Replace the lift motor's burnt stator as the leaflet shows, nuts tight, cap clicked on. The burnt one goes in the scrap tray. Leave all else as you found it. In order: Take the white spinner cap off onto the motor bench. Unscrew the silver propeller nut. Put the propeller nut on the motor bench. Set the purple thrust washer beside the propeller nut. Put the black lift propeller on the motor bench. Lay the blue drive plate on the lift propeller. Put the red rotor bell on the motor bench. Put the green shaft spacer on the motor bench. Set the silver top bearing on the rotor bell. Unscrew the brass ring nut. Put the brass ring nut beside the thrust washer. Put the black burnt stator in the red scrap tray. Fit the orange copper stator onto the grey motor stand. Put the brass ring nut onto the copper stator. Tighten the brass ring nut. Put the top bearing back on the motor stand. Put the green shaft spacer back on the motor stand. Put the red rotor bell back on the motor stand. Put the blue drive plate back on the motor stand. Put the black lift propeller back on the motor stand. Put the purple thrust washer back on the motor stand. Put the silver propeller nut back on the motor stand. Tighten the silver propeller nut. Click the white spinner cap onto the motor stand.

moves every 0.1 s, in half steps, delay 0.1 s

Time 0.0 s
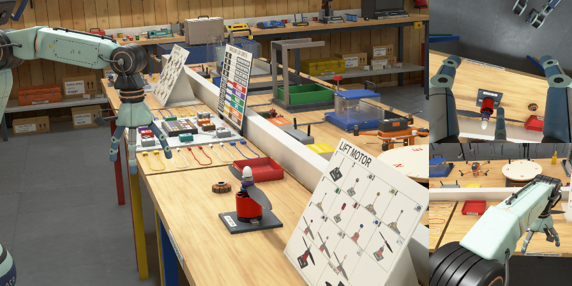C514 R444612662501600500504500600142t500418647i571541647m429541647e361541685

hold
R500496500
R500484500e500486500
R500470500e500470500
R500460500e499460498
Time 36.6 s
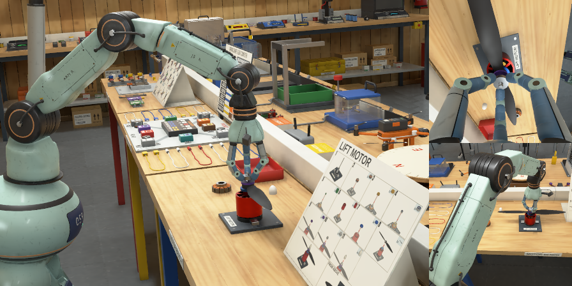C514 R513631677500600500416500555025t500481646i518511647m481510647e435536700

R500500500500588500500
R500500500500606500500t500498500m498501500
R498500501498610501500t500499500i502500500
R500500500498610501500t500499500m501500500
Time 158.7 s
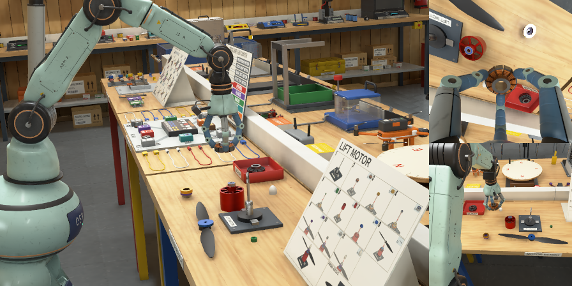C514 R500620725500600501490500600052t500467646i530517646m471517646e422520720

R527472404498488501500
R529478403500488500500
R528484401500488500500
R527492399498488501500
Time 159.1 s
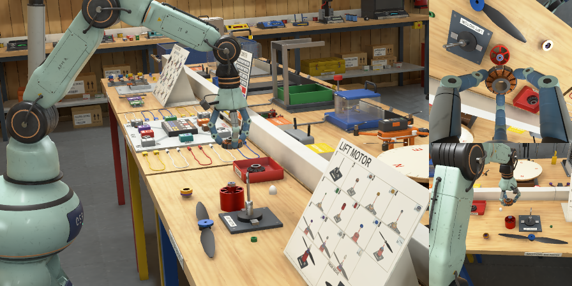C514 R506615704500600501481499598052t500467646i530517646m471517646e425523712

R527498399497488499500
R527506399499488498500
R526518408500488500500
R516542443
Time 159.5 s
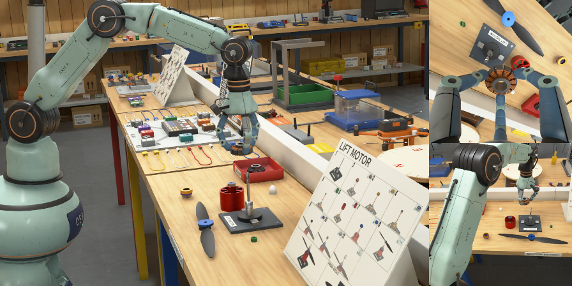C514 R511615682500600500472500596052t500467646i530517646m471517646e432531702

R505562484
R499570503
R499568503
R500566500499500498500
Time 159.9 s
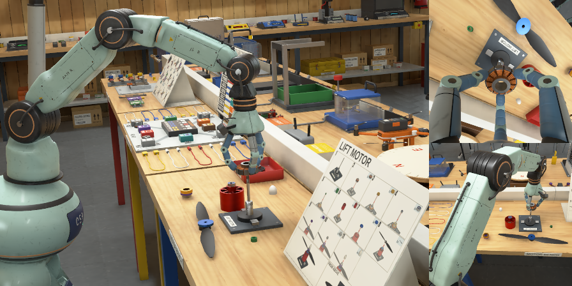C514 R513627677499600500470500595052t500467646i530517646m471517646e435535701

R500566500
R501552502
R498538501
R498518501
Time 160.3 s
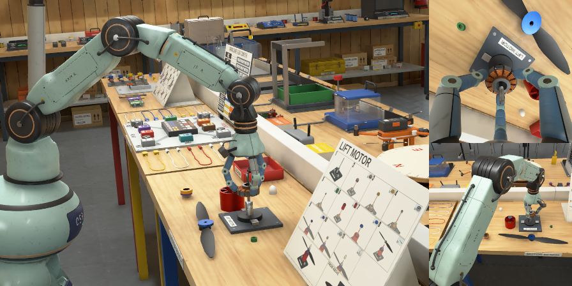C514 R513642677500600500470500595052t500467646i530517646m471517646e439540700

hold
hold
hold
R502500499
R502502499
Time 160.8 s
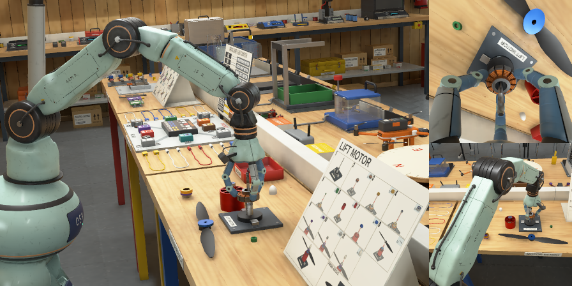C514 R513643677500600500470500595052t500467646i530517646m471517646e439541700

R500504500
R500504500
R500506500
R500506500
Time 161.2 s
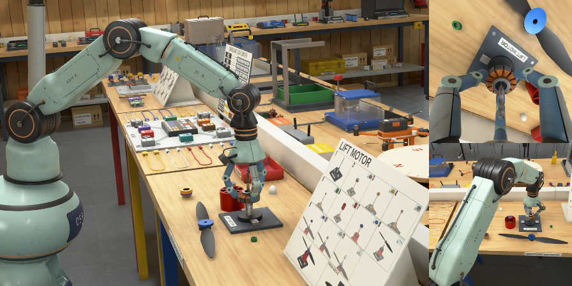C514 R513644677500600500470500595052t500467646i530517646m471517646e439541699

hold
hold
hold
R500514500
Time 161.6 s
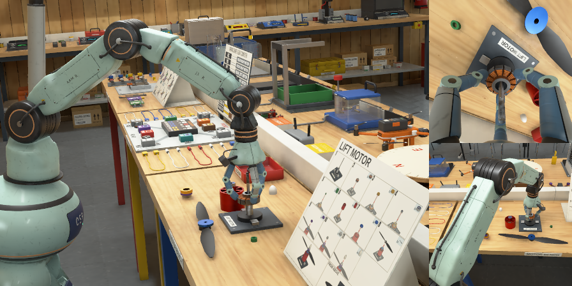C514 R513645677500600500470500595052t500467646i530517646m471517646e439542699

R500528500
R500530500
R500524500
R498514501i478489492m520489493
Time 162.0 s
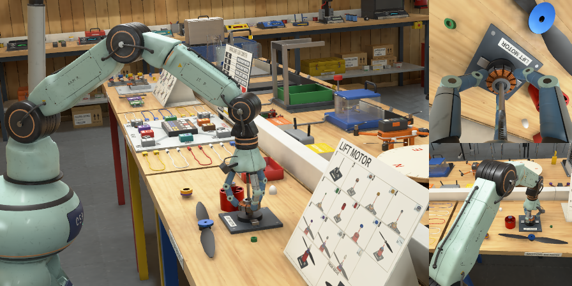C514 R513651677500600500470500595052t500467646i530517646m471517646e441544699

hold
R500498500
hold
Rt500511497i484491495m516492495
Rt500504499i494497499m505497499
Rt500499500i501500500m499500500
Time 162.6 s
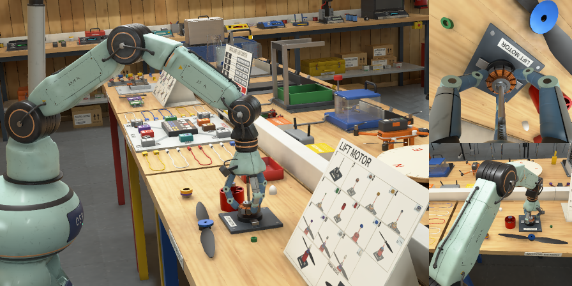C514 R513652677500600500470500595052t500467646i530518646m470517646e441545699

Rt500497500i502502500m497501500
R500494500t500495500i504502500m496502500
R500474500t500491500i507504500m493504500
R500450500t500493500i505503500m494504500
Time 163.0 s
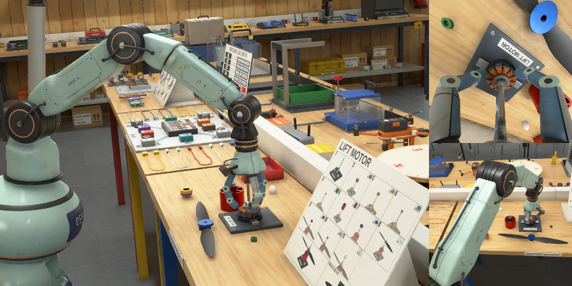C514 R513650677500600500470500595059t500463646i533519647m467519646e441543699

R500426500
R500408500m499501500
R500400500
R495404504501498502500
